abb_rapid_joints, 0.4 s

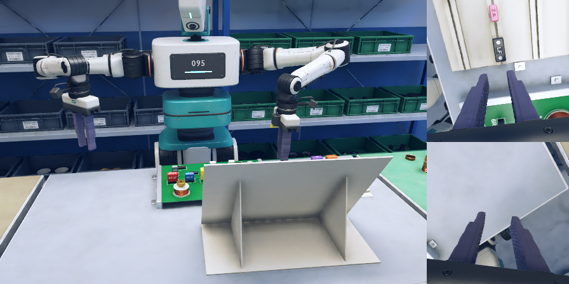R joints 80 88 -69 124 -84 99 80, 330 -390 958, 0 0 -100, -69 -73 0, 40. L joints 110 61 -116 121 -86 77 -32, 383 266 891, 0 -1 -100, 100 0 0, 30. Torso joints 340. Base. Camera 1439 -119 1423, -91 12 -40, 14 99 0
T_ROB_R: MoveAbsJ [79.8,88.0,-68.8,124.3,-84.2,99.1,80.1], vmax, fine, tool0;
T_ROB_R: g_MoveTo 40.2;
T_ROB_L: MoveAbsJ [109.8,61.2,-116.3,121.4,-86.4,77.4,-32.4], vmax, fine, tool0;
T_ROB_L: g_MoveTo 29.7;
Set_torso [340.1];
Set_base [0.0,0.0,0.0];

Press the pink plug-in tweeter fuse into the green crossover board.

T_ROB_R: MoveAbsJ [79.8,88.0,-68.8,124.3,-84.3,99.2,80.1], vmax, fine, tool0;
T_ROB_L: MoveAbsJ [110.1,72.7,-116.3,116.1,-87.9,81.2,-48.0], vmax, fine, tool0;
Set_base [0.1,0.0,0.0];
